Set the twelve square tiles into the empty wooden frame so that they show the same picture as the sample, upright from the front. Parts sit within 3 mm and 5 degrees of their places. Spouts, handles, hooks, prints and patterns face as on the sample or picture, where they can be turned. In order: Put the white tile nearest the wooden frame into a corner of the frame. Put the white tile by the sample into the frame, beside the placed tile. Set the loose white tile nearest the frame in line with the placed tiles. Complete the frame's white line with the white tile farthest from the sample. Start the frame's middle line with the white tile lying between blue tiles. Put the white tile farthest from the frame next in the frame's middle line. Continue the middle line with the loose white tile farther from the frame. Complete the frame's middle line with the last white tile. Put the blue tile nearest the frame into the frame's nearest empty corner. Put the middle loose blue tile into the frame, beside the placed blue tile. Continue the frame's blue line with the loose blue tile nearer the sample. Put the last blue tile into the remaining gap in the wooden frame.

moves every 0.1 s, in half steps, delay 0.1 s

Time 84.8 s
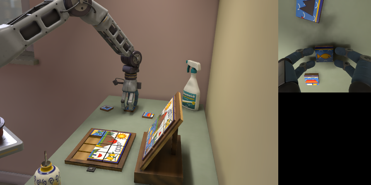C518 R493614540501600500524500597051t519466633i518533632m482533633r482467632e440494487

Rt500501499i500499499m500500499r500501499
Rt500501500i500498500m500498500r500502500
R500500500t500503499i500495499m500495499r500505499
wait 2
R500494500
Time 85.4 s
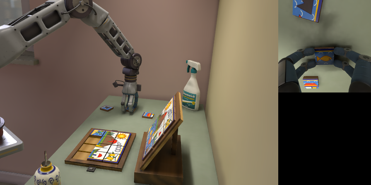C518 R493616540501600500524500597044t519469631i518530632m482530632r482470632e440495488

R499486499
R495472490
R492464479m500497498
R484460455t500503499i500496498m500496498r500504498
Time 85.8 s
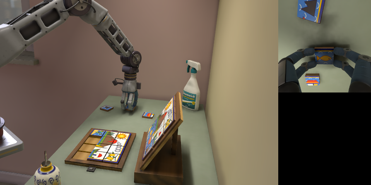C518 R493613538501600500524500597044t519470631i518529631m482530632r482471632e440493487

R477466434i500495498m500495498r500505498
R469474413500498500500t500504499i500494498m500494498r500506498
R466484402m500493498r500507497
R463492396500498500500t500505498i500493498r500508497
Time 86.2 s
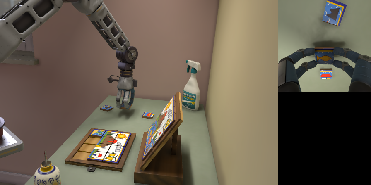C518 R488607524501600501523499597043t519470632i518529631m482529631r482471631e436482479

R461496395500498500500t500506498i500492498m500492498r500509497
R461500395499496501500
R463500394
R463500396499498501500i500492497
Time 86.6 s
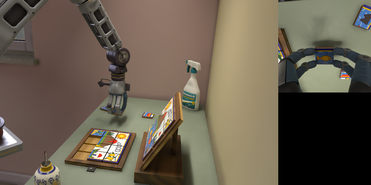C518 R480606503501600501521499598043t519470632i518529631m482529631r482471631e433471468

R463498396500498500500m500492497
R463500396500496500500
R461502395
R461502395
